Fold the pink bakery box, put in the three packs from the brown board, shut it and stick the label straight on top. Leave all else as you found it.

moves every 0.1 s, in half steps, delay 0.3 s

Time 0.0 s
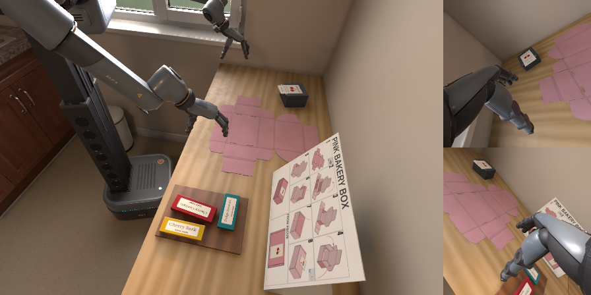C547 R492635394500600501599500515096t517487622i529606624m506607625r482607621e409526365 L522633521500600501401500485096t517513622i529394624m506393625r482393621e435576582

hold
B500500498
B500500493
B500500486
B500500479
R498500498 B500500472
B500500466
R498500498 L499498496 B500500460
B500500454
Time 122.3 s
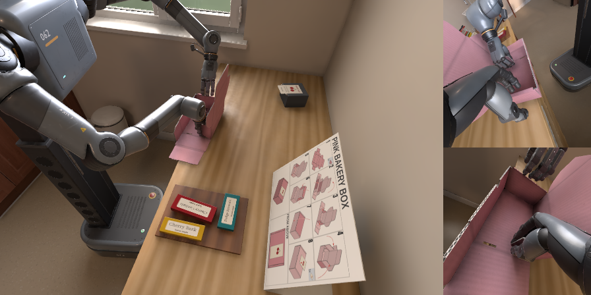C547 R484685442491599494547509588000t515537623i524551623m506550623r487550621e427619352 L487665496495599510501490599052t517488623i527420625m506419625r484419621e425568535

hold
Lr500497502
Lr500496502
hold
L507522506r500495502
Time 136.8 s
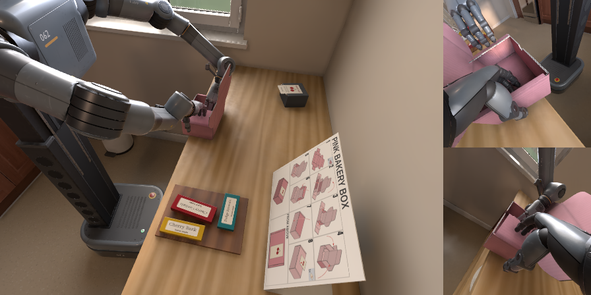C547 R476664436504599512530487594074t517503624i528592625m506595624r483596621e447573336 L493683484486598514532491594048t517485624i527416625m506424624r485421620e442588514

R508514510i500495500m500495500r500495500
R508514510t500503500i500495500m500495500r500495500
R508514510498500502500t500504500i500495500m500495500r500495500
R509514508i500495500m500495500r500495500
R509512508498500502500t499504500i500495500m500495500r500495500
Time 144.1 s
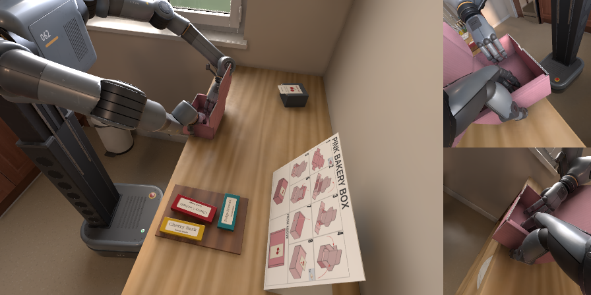C547 R477682439500600500530499595016t517530623i525562625m506563624r486563621e450579350 L493683485486598515531490595048t517486624i527416625m506426624r485423620e442588514

Rt499503501i500499500m500501500r500501500
Rt499504500
Rt500506498i499494498m500497499r500498499
Rt502515494i499486495m500493498r500497499
Rt504525489i498480492m500490496r500496498
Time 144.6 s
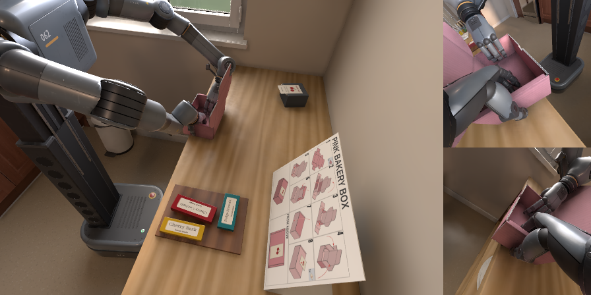C547 R477682440500600501530499595008t517534624i524557625m506559625r486560621e450579350 L493683485486598515531490595048t517486624i527416625m506426624r485423620e442587514

Rt504526488m500491496r500496499
Rt504527488i498481492m500491496
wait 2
Rr500496499 L496524511
L491500514507498495500
L486470518505498485500
L489426512500500482500t500504500m500496501r500498500
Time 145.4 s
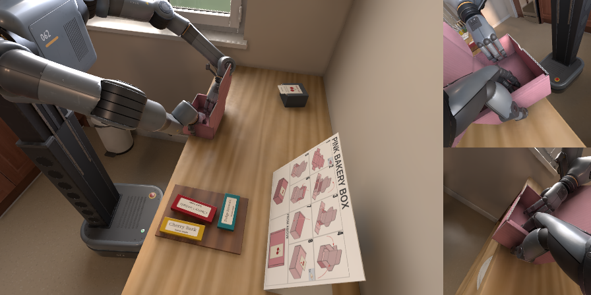C547 R477682440500600501530499595003t516536623i524555625m506557624r486558621e450579350 L493683485486598515531490595048t517486624i527416625m506426624r485423620e442587514

L492396507497498483500i500502500m500492500r499492500e463414558
L493398503496492489500m500493500
R501502496 L495414503493484494500
R515502477500496502500 L499446506494474501500
R528502455498494500500 L501476506492468507500
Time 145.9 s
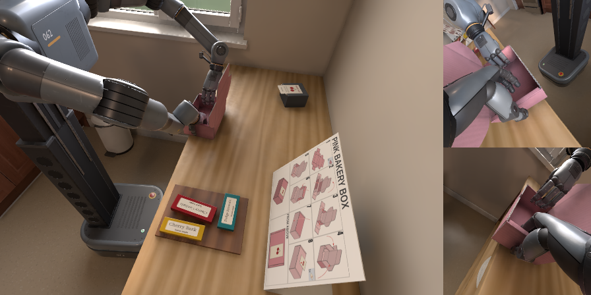C547 R477682440500600500530500595003t516536623i524555625m506556624r486557621e450578350 L491664488501599514526486595054t516488624i527417625m506418625r484418621e433569529

R535502442500492500500 L499490506492466511500
R538502434500490500500 L499490504491464512500
R541502431500490500500 L499490504492464511500
R539502432500490500500t506527488 L499492506492464511500
R538502434498492500500 L498490508494464511500
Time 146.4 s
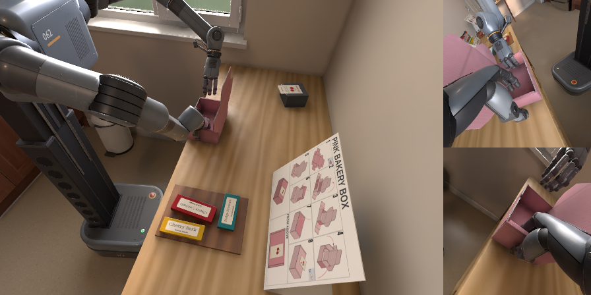C547 R484682428500600500524500597003t516536623i524555625m506556624r487557621e450573347 L491656489492599506498494600055t516489624i527417625m506417625r484417621e426565535

R541502433498492500500 L498492508494464509500
R541500433500490502500 L498492508492464509500
R539500432500490502500 L497490505492464511500
R538500434500490500500 L499490504492466511500
R538500436500490500500e494516489 L500492502490466508500
